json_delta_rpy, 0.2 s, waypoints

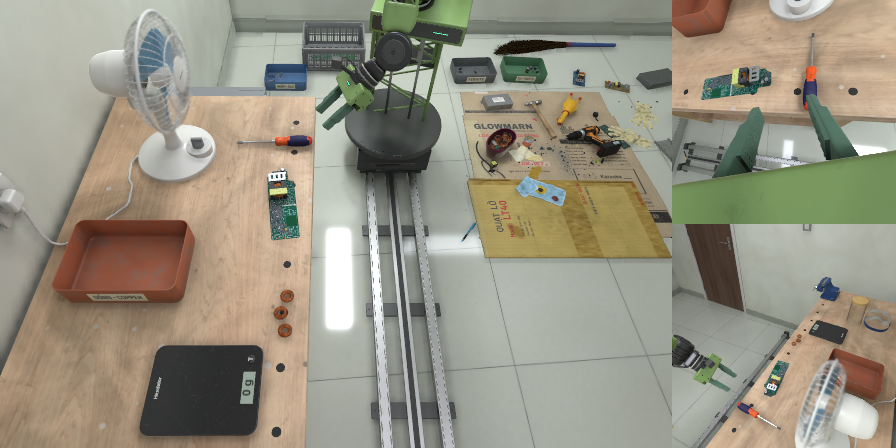R 875 -95 123, 43 -61 -66, -84 -54 -4, 56. Base. Camera 1686 168 898, -54 -15 -83, -28 96 1

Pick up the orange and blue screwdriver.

{"arm": {"position": {"x": -4.0, "y": -22.0, "z": -10.0}, "rotation": {"roll": -2.2, "pitch": 0.0, "yaw": -8.5}}, "base": {"forward": -0.3, "left": -0.1, "turn_left": 0.0}}
